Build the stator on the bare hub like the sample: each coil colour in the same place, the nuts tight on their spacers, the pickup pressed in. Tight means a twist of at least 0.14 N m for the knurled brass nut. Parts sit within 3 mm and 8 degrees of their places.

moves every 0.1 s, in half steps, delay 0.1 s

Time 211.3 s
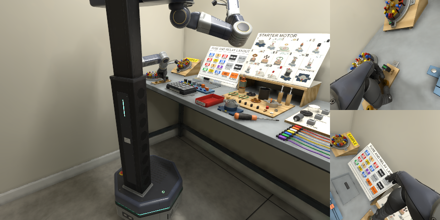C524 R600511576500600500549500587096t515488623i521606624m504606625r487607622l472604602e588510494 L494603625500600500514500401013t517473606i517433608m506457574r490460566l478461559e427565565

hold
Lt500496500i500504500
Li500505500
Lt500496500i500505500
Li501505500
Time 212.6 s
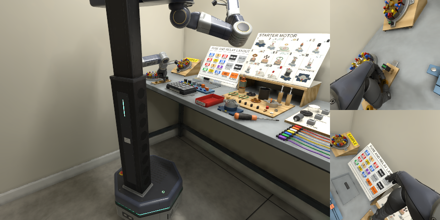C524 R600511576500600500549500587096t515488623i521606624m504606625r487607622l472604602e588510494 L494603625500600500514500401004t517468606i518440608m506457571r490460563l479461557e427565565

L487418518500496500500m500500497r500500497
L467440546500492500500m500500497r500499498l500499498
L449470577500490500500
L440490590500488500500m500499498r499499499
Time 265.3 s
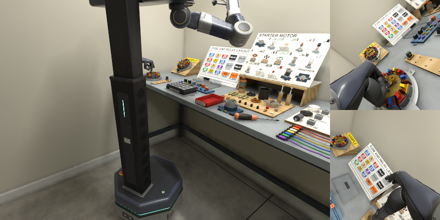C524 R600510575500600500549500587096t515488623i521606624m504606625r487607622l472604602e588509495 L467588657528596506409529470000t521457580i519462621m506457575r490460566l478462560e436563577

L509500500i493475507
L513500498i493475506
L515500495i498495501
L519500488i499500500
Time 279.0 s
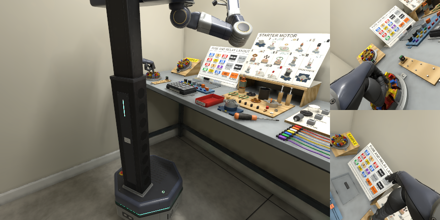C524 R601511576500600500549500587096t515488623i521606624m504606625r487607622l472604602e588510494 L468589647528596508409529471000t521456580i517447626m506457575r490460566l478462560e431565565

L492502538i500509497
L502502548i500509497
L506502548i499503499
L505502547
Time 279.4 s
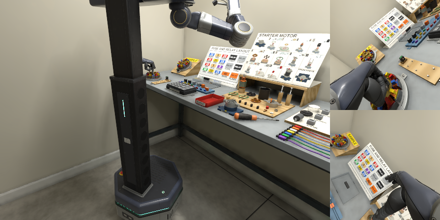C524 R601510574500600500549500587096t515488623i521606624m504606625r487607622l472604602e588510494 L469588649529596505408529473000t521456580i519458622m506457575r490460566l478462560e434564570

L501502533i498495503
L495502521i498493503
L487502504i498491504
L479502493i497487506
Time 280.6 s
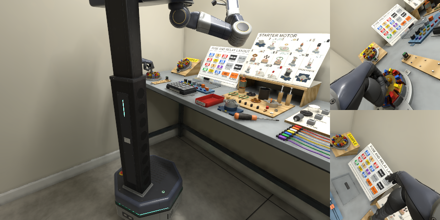C524 R600510576500600500549500587096t515488623i521606624m504606625r487607622l472604602e588510494 L466589653528596508409529470000t521456580i518456623m506457575r490460566l478462560e434564571

L519500502i498494502
Li500503500
hold
Li501505499
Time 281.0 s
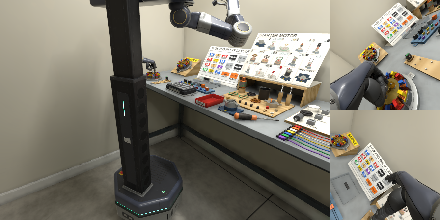C524 R601511576500600500549500587096t515488623i521606624m504606625r487607622l472604602e588510494 L471589655528596508409529470000t521456580i516447626m506457575r490460566l478462560e436564572

hold
hold
L501500488
L502498477
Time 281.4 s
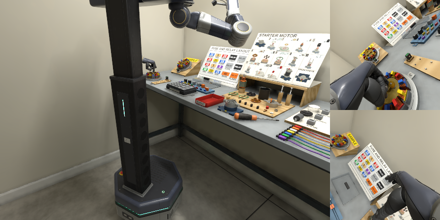C524 R600511576500600500549500587096t515488623i521606624m504606625r487607622l472604602e588510494 L470589655528596508409529470000t521456580i517453624m506457575r490460566l478462560e436564572

L493498468
L483500462
L473502469
L467502483i501506499
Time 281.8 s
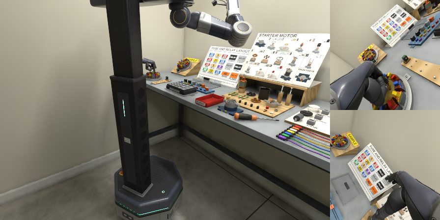C524 R601511576500600500549500587096t515488623i521606624m504606625r487607622l472604602e588510494 L470588650528596509409530470000t521456580i516444627m506457575r490460566l478462560e432565567

L471500505i500507498
L487500522i500504499
L502502530i500502499
L513500531
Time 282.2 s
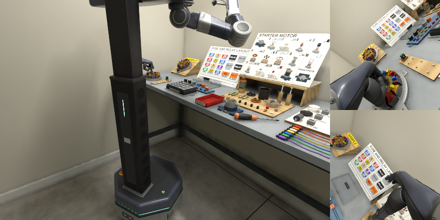C524 R600510576500600500549500587096t515488623i521606624m504606625r487607622l472604602e588510494 L466589650528596509409529470000t521456580i517452624m506457575r490460566l478462560e432564567

L517498525i500498501
L513492516501500502500
L509474509497500513500
L503456505492500524500i499498501e530490538
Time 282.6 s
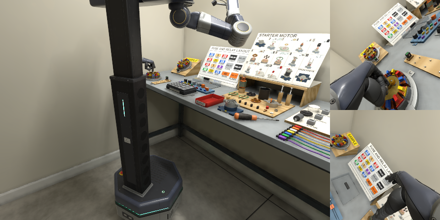C524 R600511576500600500549500587096t515488623i521606624m504606625r487607622l472604602e588510494 L469588656527596508409529470000t521456580i518454624m506457575r490460566l478462560e436564573

L500454504491500527500
L499462503493500521500i500499500
L498478501497500513500
L497492499
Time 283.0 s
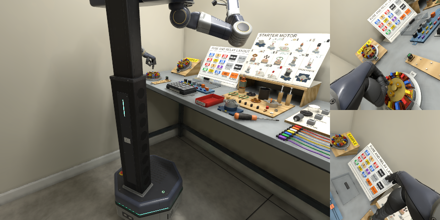C524 R600511576500600500549500587096t515488623i521606624m504606625r487607622l472604602e588510494 L469580657510599503405511469000t521456580i517453624m506457575r490460566l478462560e441561581

hold
Li499498501
hold
Lt500498505i499490503
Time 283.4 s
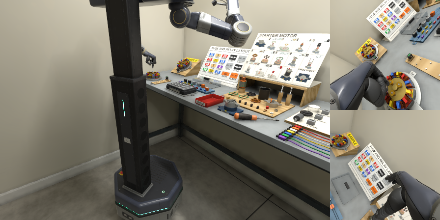C524 R600511576500600500549500587096t515488623i521606624m504606625r487607622l472604602e588510494 L469579657508600503405509469000t521456580i518454624m506457575r490460566l478462560e442561582

Lt498508529i498475505
Lt495532543i498458503l501500500
Lt495550535i499452497
Lt496548514
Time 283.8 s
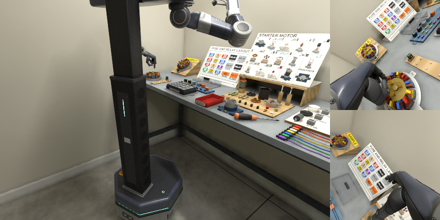C524 R600511576500600500549500587096t515488623i521606624m504606625r487607622l472604602e588510494 L469579657508600503405509469005t519463609i515430629m506457575r490460566l478462560e442561582

Lt498526501
Lt499511498i500494498l501499500
Lt500505499
hold
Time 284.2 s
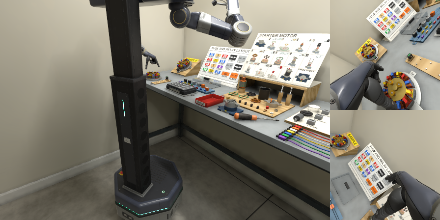C524 R600511576500600500549500587096t515488623i521606624m504606625r487607622l472604602e588510494 L469579657508600503405509469069t515510624i515395624m506457575r490460566l479461560e442561582

Lt500499500i500501500
L497494499500496500500t500486501i500509501
L497486499499492498500t500487501i500512501
L499486498497478499500t500486500i500511500
L500490500498460501500t500487500i500511500
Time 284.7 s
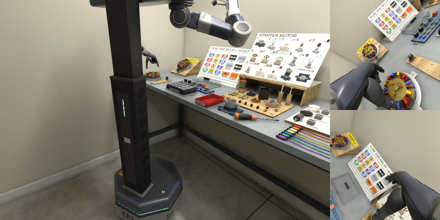C524 R600511576500600500549500587096t515488623i521606624m504606625r487607622l472604602e588510494 L469577657509600503406509466055t515501624i515405626m506457575r490460566l479461560e442561581

L500496500500448500500t500486500i500512500
L500498500500442500500t500486500i500512500
L500500500500440500500t500488500i500512500
L500500500500438500500t500491500i500512500
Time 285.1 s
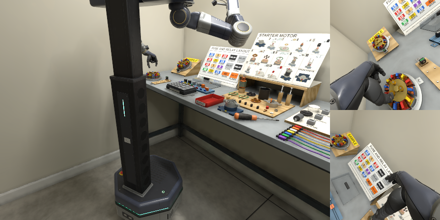C524 R600511576500600500549500587096t515488623i521606624m504606625r487607622l472604602e588510494 L469576657507600504421508439035t515487624i515417626m506457575r490460566l479461560e438563573

L500500500500438500500t500492500i500512500
L502500499498438501500t500492500i500505500
L502500499497440499500t500498500i500506500
L500498500500440500500t500497500
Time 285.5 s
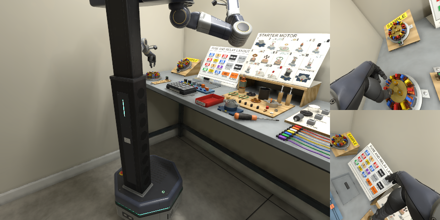C524 R600511576500600500549500587096t515488623i521606624m504606625r487607622l472604602e588510494 L469576657504600506457507410016t515475624i515432626m506457574r490460566l479461560e434564567

L500500500500438500500t500496499i500507499
L500500500500438500500t501482495i502518494m500500497r500499498l500500498
L498498501500438500500t500496499i500506499m500500499r500499500l500501500
L500498500498438501500t501490497i502509497m500500498r500500498l500500498
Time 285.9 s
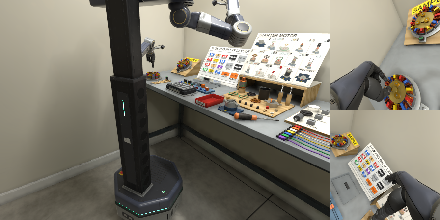C524 R600511576500600500549500587096t515488623i521606624m504606625r487607622l472604602e588510494 L470576657500600507509507401003t515467623i516441624m506457574r490460566l479461559e437564568

L501500502498438501500t499508503i498489503m500500502r500500501l500500501e559486520
L501500502500438500500
L500500500500440500500
L500500500498440501500
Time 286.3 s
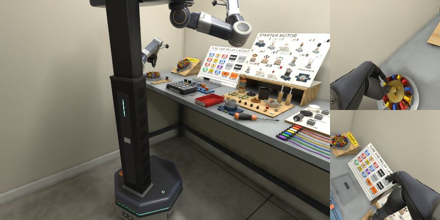C524 R600511576500600500549500587096t515488623i521606624m504606625r487607622l472604602e588510494 L471576658497600506553506416004t515467624i516439625m506457574r490460565l478461559e448561572

L501504502498440501500
L501510502500442500500t500501500
L504520503500446500500
L507530505500448500500
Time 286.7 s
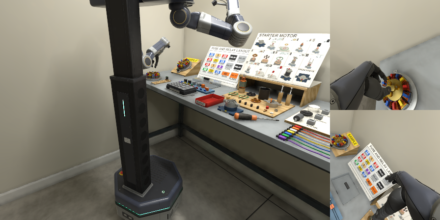C524 R600511576500600500549500587096t515488623i521606624m504606625r487607622l472604602e588510494 L471578658495600503585506448008t515470625i515437625m506456575r490459566l478461559e460556578

L507532505500456500500
L504528504500470500500
L501518502500484500500
L500508500500494500500
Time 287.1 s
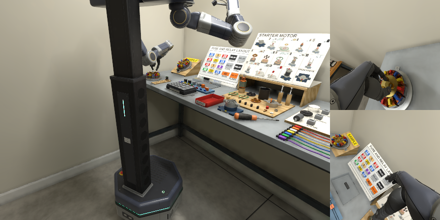C524 R600511576500600500549500587096t515488623i521606624m504606625r487607622l472604602e588510494 L473584659493600501597507478009t515470625i515437625m506456575r490459566l478461559e467550584

L497500499
hold
hold
L497504499
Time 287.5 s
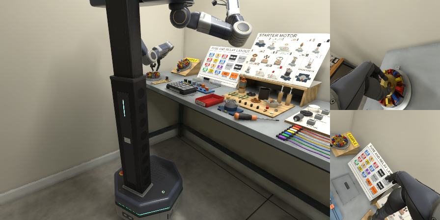C524 R600511576500600500549500587096t515488623i521606624m504606625r487607622l472604602e588510494 L473585659493600501598507481009t515470625i515437625m506456575r490459566l478461559e468549585

L497512499
L496518497
L495518498
L495514498
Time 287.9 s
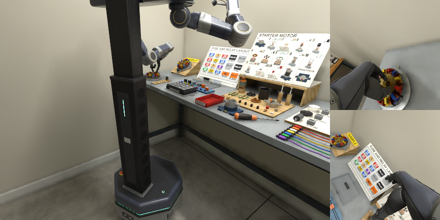C524 R600511576500600500549500587096t515488623i521606624m504606625r487607622l472604602e588510494 L473588659493600501598507481009t515470625i515437625m506456575r490459566l478461559e467550584

hold
hold
Lt500498500i500501500
Lt500494500i500505500
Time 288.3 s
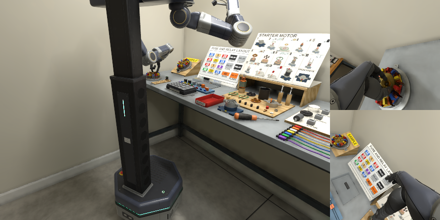C524 R600511576500600500549500587096t515488623i521606624m504606625r487607622l472604602e588510494 L473589659493600501598507481009t515470625i515436625m506456575r490459566l478461559e467550584

hold
Lt501499500i501506500
Lt501500499i501507499
Li501508499
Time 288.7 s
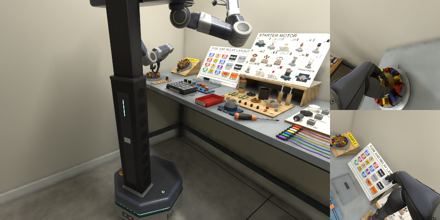C524 R600511576500600500549500587096t515488623i521606624m504606625r487607622l472604602e588510494 L473589659493600501598507481006t515469625i516440626m506457575r490459566l478461559e467550584

Lt500492498i500505498m500500499
Lt501487497i501508497m500500497r500500498l501500498
Lt501484496i501510496r500500497
Lt502486496m500500497l501500497
Lt502488497i502510497m500500497r500500497
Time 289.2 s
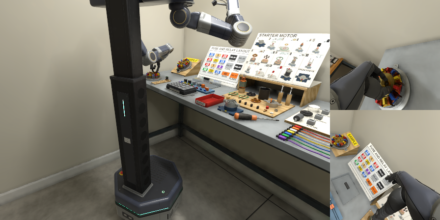C524 R600511576500600500549500587096t515488623i521606624m504606625r487607622l472604602e588510494 L473589659493600501598507481004t514468625i516441626m506456573r490459565l479461558e467550584

Lt502488497i502511497m500500497r500500497l501500497
Lm500500497
Lt502492498i501507498m500500497r500500497l500500498
Lt502487496i501511496m500500497l500499498
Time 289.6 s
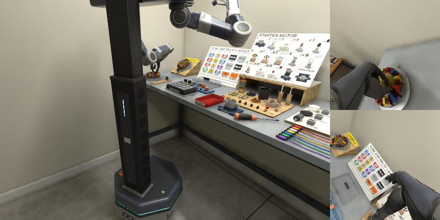C524 R600511576500600500549500587096t515488623i521606624m504606625r487607622l472604602e588510494 L473589659493600501598507481004t514467625i516441626m506456568r490460561l479461555e467550584

Lt502484495i502514495m500500497r500499497
L497500499502508499500m500500497l500499498
L497498499502522499500t503481494i503517494m500500497
L497498499500530500500t503484495i502514495m500499498r500499498l500499499
L497498499500532500500t502484495l500499499
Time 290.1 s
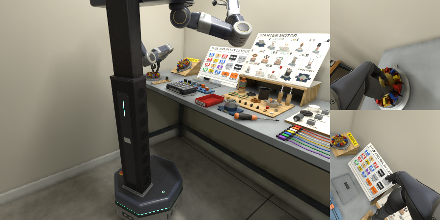C524 R600511576500600500549500587096t515488623i521606624m504606625r487607622l472604602e588510494 L473589659493600502596507473004t515467625i516441626m506456564r490459557l479460552e465552582

L497498499500532500500m500499499r499499499
L497500499500532500500t500484495r499499499
L497498499500532500500
L497498499501530497500
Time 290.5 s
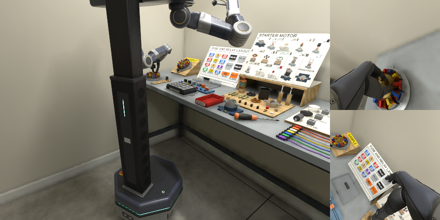C524 R600511576500600500549500587096t515488623i521606624m504606625r487607622l472604602e588510494 L473589659494600503587507450004t517467625i516441626m506455563r490458556l478459551e459556578

L498498501502522499500t497484495i503516494r500499500
L498498501500510500500t497481493i504519492
Lt497478492i504522491
Lt497475490i504525489
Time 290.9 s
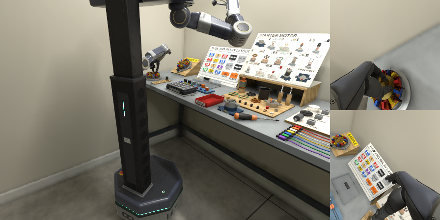C524 R600511576500600500549500587096t515488623i521606624m504606625r487607622l472604602e588510494 L473589659495600504578507437004t518466625i516441626m506455563r490457556l478458551e455559575

Lt498471488i504528486
L497500499500510500500t498470487i505530485
L496500500500524500500
L495498498502532499500
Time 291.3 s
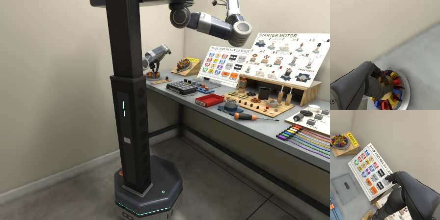C524 R600511576500600500549500587096t515488623i521606624m504606625r487607622l472604602e588510494 L473589659495600504576507435003t518466625i516441626m507455563r490457556l478458551e454559575

L495498498502534499500t497470487
L497500499500534500500
L498500501500534500500
L498498501500536500500t492471487
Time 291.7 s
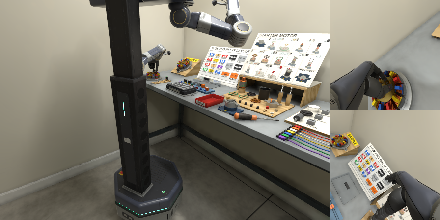C524 R600511576500600500549500587096t515488623i521606624m504606625r487607622l472604602e588510494 L473589659496600506558507419003t521465625i516441626m507455563r490457556l478458551e447562571

L495498498500536500500
L489498496500524500500
hold
hold
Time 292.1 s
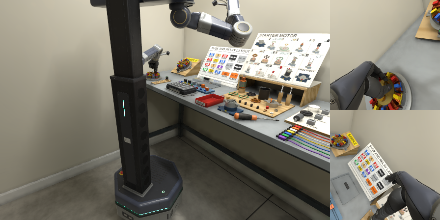C524 R601511576500600500549500587096t515488623i521606624m504606625r487607622l472604602e588510494 L474589659498600507536507407001t520464624i516442626m507455562r490457556l478458551e441563569

Lt493473487i506531484
L497498499500500500500
hold
Lt492474488
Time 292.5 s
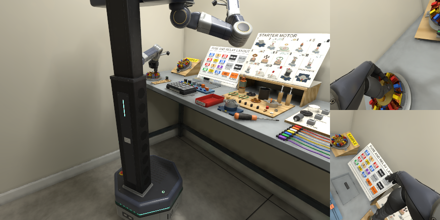C524 R601511576500600500549500587096t515488623i521606624m504606625r487607622l472604602e588510494 L475589660499600508535507406000t518460623i517446624m507455562r490457556l478458551e441563569

Lt502476489i503519489
Li502513493
L480502501
Lt504476489
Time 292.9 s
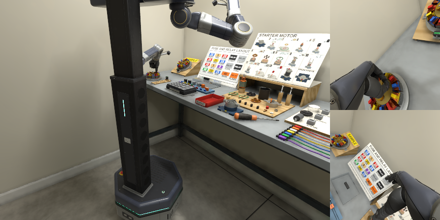C524 R601511576500600500549500587096t515488623i521606624m504606625r487607622l472604602e588510494 L476589659499600507534507406000t515459623i519456621m506455562r490457556l478458551e441563569

Li502513492
L478502500499486503500t502485493i501505497m500501503r500501502l500501501
L475502499498476501500t500501499i499489503m500502507r500502506l501501503
L476504501498474501500t499514501i498478505m500501507r500502505l501502507
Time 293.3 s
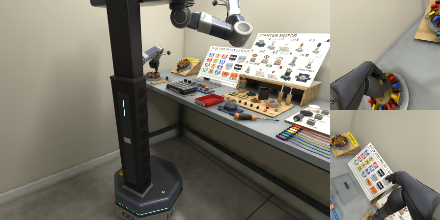C524 R601511576500600500549500587096t515488623i521606624m504606625r487607622l472604602e588510494 L476589659499600507539507408000t516459623i520456620m506456564r490458557l478459552e441563569

L479504502499474503500t497516502i497475506m500501508r500502507l500501504
L476502501499474503500i497471507m500500506r500501505
L476500501499470503500t500505500i495469507r500501503l500500502
L475500504497458504500t501501500i494467507r500500502
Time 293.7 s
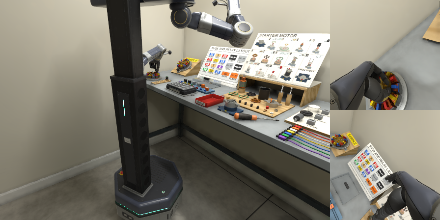C524 R601511576500600500549500587096t515488623i521606624m504606625r487607622l472604602e588510494 L476589659498600507553507416003t514472624i519453620m506457574r490460565l478460556e445562571

L472500503496444502500i493465506
L471504501498436501500i493465505l501500501
L470506499497432504500t501498500i491463504l501500501
L471508496497432504500i490461504
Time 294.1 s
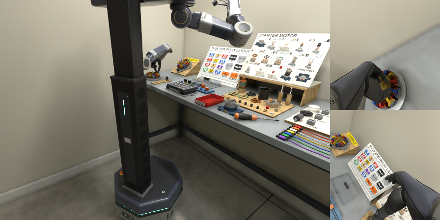C524 R601511576500600500549500587096t515488623i521606624m504606625r487607622l472604602e588510494 L477588660497600505581506442007t513474624i518448621m506457574r490460566l479461559e456558576

L470510495497438504500t503496500i489459503
L471512492497452504500t507495501i489456503
L477516494496468502500t507494500i494475504
L486512498498482501500t507490499i502514499m500500498r500500498l500500499
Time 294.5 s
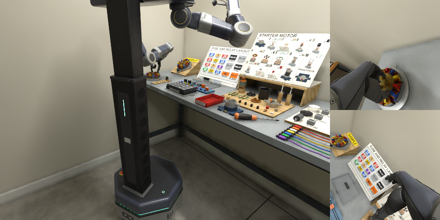C524 R600511576500600500549500587096t515488623i521606624m504606625r487607622l472604602e588510494 L475588659495600503597506475021t508475624i513422627m507457575r490460567l479461559e465552583

Lt508486497i503521496m500500497r500500497l500500497
Li502520496m500500497r500500497
L494506501501496502500t507492499i501508498m500500497r500500497l501500497
Lt503494499i500505499m500500497r500500497
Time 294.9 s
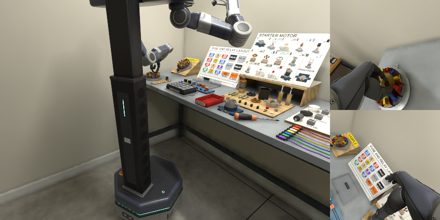C524 R600511576500600500549500587096t515488623i521606624m504606625r487607622l472604602e588510494 L473589659494600501598506480004t512468623i516440624m507457571r490460564l479461557e466551584

Lm500500497r500500497l501499498
Lt504493498i501506498m500500497r500500497l500500498
Lt503492498m500500497r500500497l500500498
Li501507498m500500497l500500498
Lm500500497r500499498l500499498
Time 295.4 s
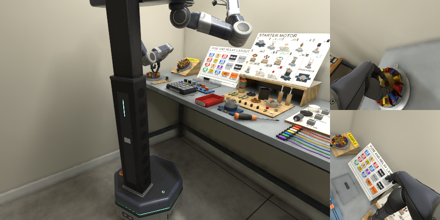C524 R600511576500600500549500587096t515488623i521606624m504606625r487607622l472604602e588510494 L473589659494600501598506481004t513467623i516440624m507456567r490460560l479460553e466550584

Lt503490497i501509497
Lt504481493i503518493m500499499r500498499l500499500
L497500499500502500500t505474490i504524489m500499499l500499500
L497500499500514500500t505477492i504521491r499499499
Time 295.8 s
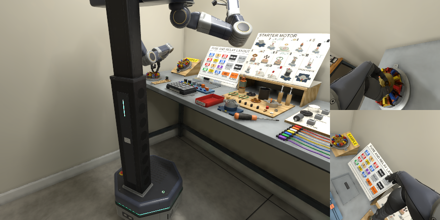C524 R600511576500600500549500587096t515488623i521606624m504606625r487607622l472604602e588510494 L473589659494600501598507481003t512467623i516441624m507456564r490459558l479459552e466550584

L497500499500526500500t504486496i501513495m500499499r499499498l500499499
L496500500500530500500t504485495i499515494
L496500500500532500500t504481493i500518492r500499499
L496500500500532500500t503488496i502511496m500500499r500499499
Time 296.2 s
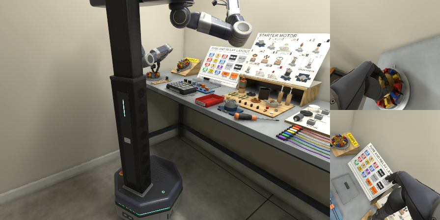C524 R600511576500600500549500587096t515488623i521606624m504606625r487607622l472604602e588510494 L473589659494600502593507463004t513467623i516441624m507455563r490458556l478458551e463553581

L497502499500532500500t502486496i502512496
L497502499502532499500t502483494i503515494
L496500500502530499500t501481493i503518493
L496500500500518500500t501478491i504521491
